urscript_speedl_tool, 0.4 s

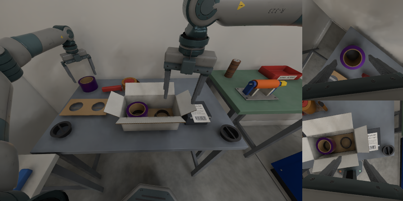R 105 274 297, 0 100 0, 96 0 -28, 88. L -453 406 647, 0 100 0, 69 0 73, 128. Base. Camera 503, 0 70 71, 100 0 0

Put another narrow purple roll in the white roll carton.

speedl(in_tool([0.000, 0.000, 0.000, 0.00, 0.00, 0.00]), a=5) # right
rq_move(79) # right
speedl(in_tool([0.002, 0.000, 0.083, 0.00, 0.00, 0.00]), a=5) # left
rq_move(1) # left
set_base([0.000, 0.000, 0.000])
